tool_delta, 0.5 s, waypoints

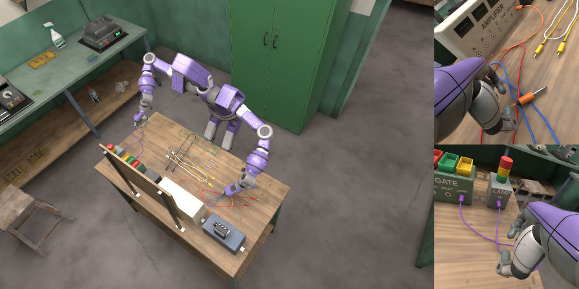R -663 1484 1259, 11 97 -22, -88 0 -47, 13, tips 17 27 106, 17 67 108, 7 44 75, -10 40 66. L -37 1571 741, -2 99 10, 96 0 27, 13, tips 17 -27 106, 17 -67 108, 6 -44 74, -10 -41 66. Base. Camera 2427, -6 81 58, 100 8 0

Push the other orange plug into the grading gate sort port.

R500500500500500500501t500500500i500500500m500500500r500500500 L517499540500497495499t500500500i500499499m500500500r500500500 B500500500
